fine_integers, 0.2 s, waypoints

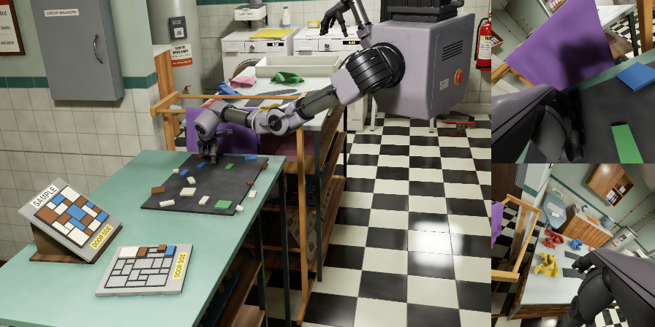R 611 -426 402, 0 0 -100, 100 0 0, 96, tips 15 -12 123, 26 105 124, 5 106 125, -16 106 122, -40 102 103. L 712 218 12, 0 0 -100, -76 65 0, 8, tips 16 -29 108, 22 -59 110, 5 -44 68, -11 -41 61, -27 -38 55. Base. Camera -705 1423 783, 66 -64 -39, -72 -70 -7
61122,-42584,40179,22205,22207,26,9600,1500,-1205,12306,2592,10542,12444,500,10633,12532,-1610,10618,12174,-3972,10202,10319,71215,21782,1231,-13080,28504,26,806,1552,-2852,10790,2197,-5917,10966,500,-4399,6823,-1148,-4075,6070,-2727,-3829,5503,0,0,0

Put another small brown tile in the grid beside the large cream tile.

61110,-42590,40178,22211,22207,24,9600,1499,-1201,12307,2591,10539,12445,500,10631,12533,-1610,10615,12175,-3972,10200,10320,68770,26063,4279,-14634,27642,195,0,1656,-3560,10586,2196,-5315,10679,500,-4397,6544,-1155,-4247,5816,-2729,-3938,5286,-9,1,1
